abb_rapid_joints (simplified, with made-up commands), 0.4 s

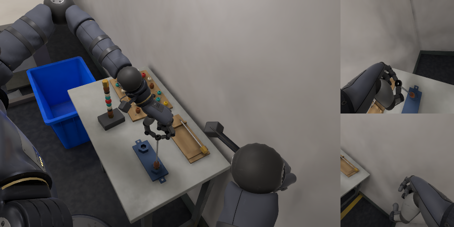R joints 132 82 -106 113 -94 79 -148, 478 -391 385, 0 0 -100, 100 0 0, 21, tips 16 22 106, 17 73 107, 6 44 74, -10 40 66, -22 39 59. L joints 107 21 -114 109 80 -34 49, 462 -68 215, -14 -11 -98, -64 77 0, 8, tips 18 -30 107, 18 -62 108, 6 -45 64, -10 -42 57, -22 -41 52. Torso joints 727. Base. Camera 143 -465 895, 45 50 -74, 78 -62 6
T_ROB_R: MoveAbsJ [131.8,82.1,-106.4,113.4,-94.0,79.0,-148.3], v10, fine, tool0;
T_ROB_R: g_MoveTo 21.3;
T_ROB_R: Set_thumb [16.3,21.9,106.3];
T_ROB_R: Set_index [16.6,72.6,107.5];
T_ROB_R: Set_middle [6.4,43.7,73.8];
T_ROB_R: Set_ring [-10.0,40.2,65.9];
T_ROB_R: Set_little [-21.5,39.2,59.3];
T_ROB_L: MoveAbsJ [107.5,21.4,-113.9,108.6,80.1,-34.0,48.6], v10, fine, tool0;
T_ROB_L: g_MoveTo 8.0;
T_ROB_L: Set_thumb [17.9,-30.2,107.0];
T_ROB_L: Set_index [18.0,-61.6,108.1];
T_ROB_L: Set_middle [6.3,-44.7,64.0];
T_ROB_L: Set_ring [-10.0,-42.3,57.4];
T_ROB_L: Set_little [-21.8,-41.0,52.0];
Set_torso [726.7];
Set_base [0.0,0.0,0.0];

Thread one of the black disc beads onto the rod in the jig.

T_ROB_R: MoveAbsJ [131.8,82.1,-106.4,113.4,-93.9,78.9,-148.4], v10, fine, tool0;
T_ROB_R: g_MoveTo 21.1;
T_ROB_R: Set_thumb [16.5,22.5,106.0];
T_ROB_R: Set_index [17.2,72.7,107.4];
T_ROB_R: Set_middle [6.5,43.6,73.3];
T_ROB_R: Set_ring [-10.1,40.3,65.4];
T_ROB_R: Set_little [-20.8,38.6,59.5];
T_ROB_L: MoveAbsJ [108.9,18.1,-113.5,105.1,88.4,-39.7,43.0], v40, fine, tool0;
T_ROB_L: g_MoveTo 0.0;
T_ROB_L: Set_thumb [17.8,-32.3,104.3];
T_ROB_L: Set_index [18.8,-57.2,106.7];
T_ROB_L: Set_middle [6.3,-44.8,63.9];
T_ROB_L: Set_ring [-10.1,-42.5,57.4];
T_ROB_L: Set_little [-21.1,-40.1,52.5];
